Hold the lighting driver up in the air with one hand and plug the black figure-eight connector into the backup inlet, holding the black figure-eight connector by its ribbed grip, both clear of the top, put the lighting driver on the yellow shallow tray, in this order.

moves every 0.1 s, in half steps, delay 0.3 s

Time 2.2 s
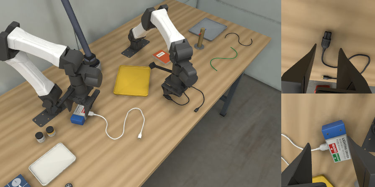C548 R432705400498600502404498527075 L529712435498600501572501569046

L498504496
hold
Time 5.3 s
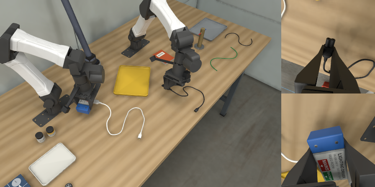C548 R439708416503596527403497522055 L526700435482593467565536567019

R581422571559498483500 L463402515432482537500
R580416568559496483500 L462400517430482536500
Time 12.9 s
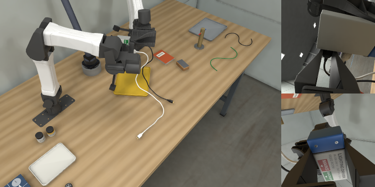C548 R480667447515526595401501515055 L489651445488474404496596474019

R510484503507502492500 L472502512499518495500
R502482508510500494500 L492502505499510497500
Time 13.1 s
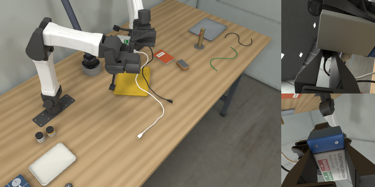C548 R480666447515526595401501516055 L489652445489474404496597474019

R491480511511498497500 L510504499500500500500
R486476512510498499500 L524502495499492502500
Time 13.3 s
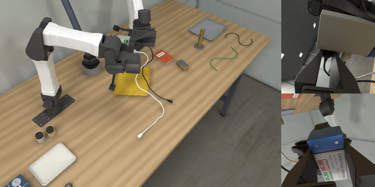C548 R479666447515525596401500516055 L489652445489474404495597475019

R492476509509500496500 L512500500497496501500
R500478504 L498498503498502499500
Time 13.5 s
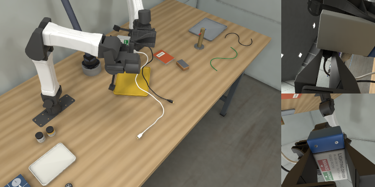C548 R479667448515525596401500516055 L490653444489475404495597476019

R500478504509500493500 L495498504
hold
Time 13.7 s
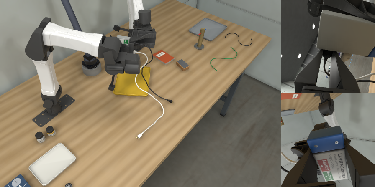C548 R479667448515525596401499515055 L490652444489475404495597475019

L498498503498502499500
hold
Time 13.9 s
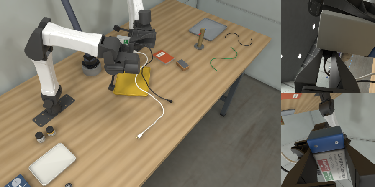C548 R479667448515525596401500516055 L489653444488475404495597475019

hold
L498498503498502499513
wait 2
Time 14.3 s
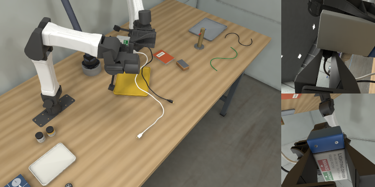C548 R479667448515525596401500516055 L490653444488475404495597475019

hold
L501500505
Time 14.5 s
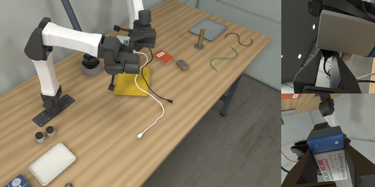C548 R479667448515525596401500516055 L490652445488474404495597475032

L511502516
R500480507508498495500 L527506532500500500500
R501490510497500498500 L552506549500496500500
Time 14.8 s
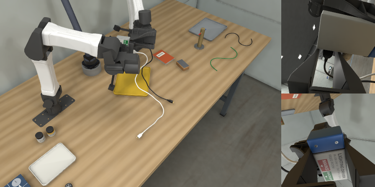C548 R479667448515525596401500516055 L490652445487474404495597475032

R505506512481502501500 L573506557500492500500
R506526517463502504500 L592502557500482500500
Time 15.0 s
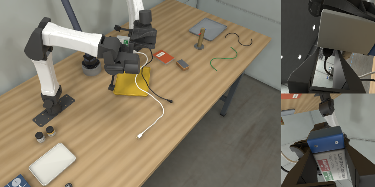C548 R479667448515525596401500516055 L491653447487475404495597475032

R506544522449502507500 L601500553500472500500
R505554524443502510500 L605494546500466500500
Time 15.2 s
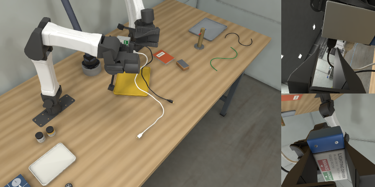C548 R479668448515531594401499516055 L497653451490474404496597475032

R506556525438504510500 L609492539498462499500
R511554525437504509500 L611492533500462500500
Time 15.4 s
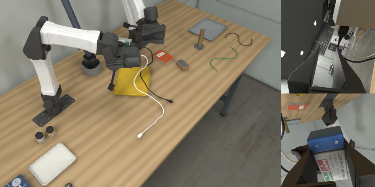C548 R479672449515541590401498517055 L504654455495475403497597475032

R516552524438504507500 L607488531500462500500
R517552522438502507500 L608484526498462499500
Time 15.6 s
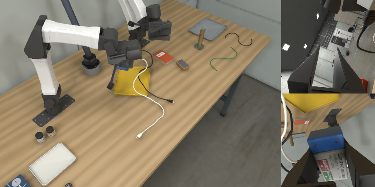C548 R479680451512563577402496519055 L516653459508475404501597475032

R516554521437502509500 L610482523498462499500
R511554520437502509500 L614484519500462500500
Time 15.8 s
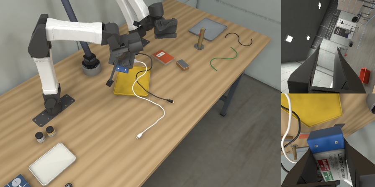C548 R479684452510574566402495521055 L523653461517475405503597475032

R512554519437504509500 L614482519498462499500
R512552519439504508500 L614484519498460499500
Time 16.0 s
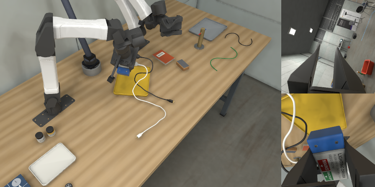C548 R480692453507589545403496522055 L534651464530475408507597476032

R513550517447504508500 L614486519500460500500
R510550518462502505500 L606486516500462500500
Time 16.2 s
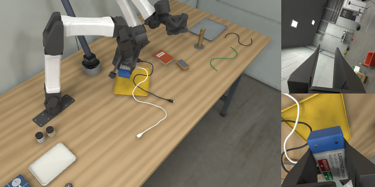C548 R480697454503596527403497524055 L544650465540475412509597476032

R509548517 L598486511500466500500
R505540515491500499500 L579490507500474500500
